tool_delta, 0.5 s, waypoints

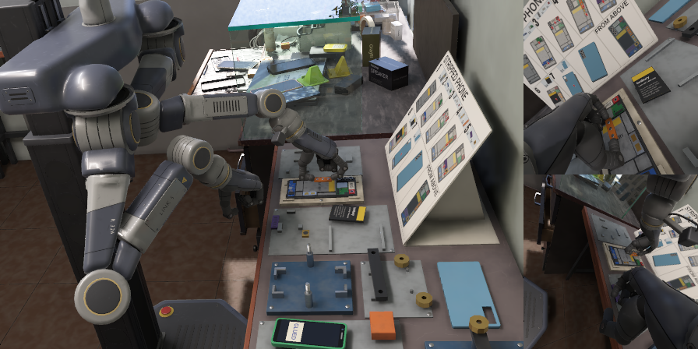R -122 713 1017, 0 100 0, 71 0 70, 10, tips 18 29 106, 17 65 108, 6 43 74, -10 40 66, -21 39 60. L 68 733 1147, 0 100 0, -100 0 9, 23, tips 17 -21 106, 16 -73 108, 7 -43 69, -10 -41 62, -21 -40 56. Base. Camera 765, -6 52 85, 99 11 0

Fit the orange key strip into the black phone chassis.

R500501499500500500501t500500500i500500500m500500500r500500500l500500500 L525492514500500500498t499499500i500501499m500500500r500500500l500500500 B500500500
